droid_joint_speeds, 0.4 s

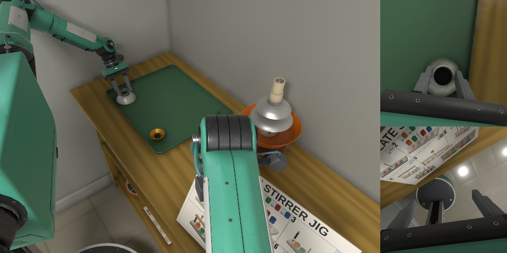R joints 99 50 -84 123 -79 97 -106, 460 -198 354, 0 0 -100, 0 -100 0, 110. L joints 74 98 -117 82 -38 55 -116, 333 657 49, 20 -50 -84, -93 -36 -1, 44. Torso joints 760. Camera 332 -462 878, 19 68 -71, 96 -29 -2

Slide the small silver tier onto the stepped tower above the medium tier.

[0.00, 0.00, 0.00, 0.00, 0.00, 0.00, 0.00, 0.00, 0.01, 0.07, 0.11, 0.06, -0.10, 0.07, 0.10, 0.69, 0.000]
